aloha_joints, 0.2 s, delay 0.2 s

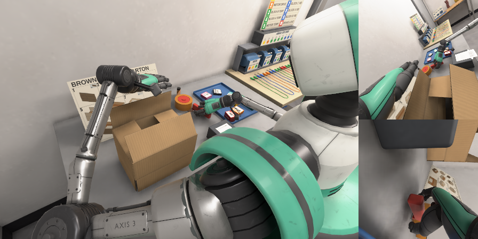R joints 18 37 -18 84 86 -45 -121, 576 -235 25, 77 4 -64, -5 100 0, 55, tips 15 12 124, 24 82 125, 6 82 125, -10 40 66, -21 39 59. L joints 46 55 -25 119 88 -71 -13, 460 139 303, 13 -20 -97, -50 83 -24, 29, tips 55 -104 74, 27 -143 97, 5 -153 102, -18 -145 97, -40 -121 88. Torso joints 282. Base. Camera -13 383 692, 59 -46 -66, -57 -82 7
[0.810, 0.969, -0.437, 2.078, 1.528, -1.231, -0.232, 0.31, 0.055, -0.104, 0.074, 0.027, -0.143, 0.097, 0.005, -0.153, 0.102, -0.018, -0.145, 0.097, -0.040, -0.121, 0.088, 0.321, 0.650, -0.321, 1.474, 1.493, -0.781, -2.105, 0.57, 0.015, 0.012, 0.124, 0.024, 0.082, 0.125, 0.006, 0.082, 0.125, -0.010, 0.040, 0.066, -0.021, 0.039, 0.059, 0.282, 0.000, 0.000, 0.000]

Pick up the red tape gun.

[0.810, 0.969, -0.437, 2.078, 1.527, -1.231, -0.232, 0.31, 0.055, -0.104, 0.075, 0.027, -0.143, 0.097, 0.005, -0.153, 0.102, -0.018, -0.145, 0.098, -0.040, -0.123, 0.085, 0.322, 0.639, -0.321, 1.451, 1.501, -0.779, -2.131, 0.57, 0.015, 0.011, 0.124, 0.024, 0.082, 0.125, 0.006, 0.082, 0.125, -0.010, 0.040, 0.066, -0.021, 0.039, 0.059, 0.282, 0.000, 0.000, 0.000]
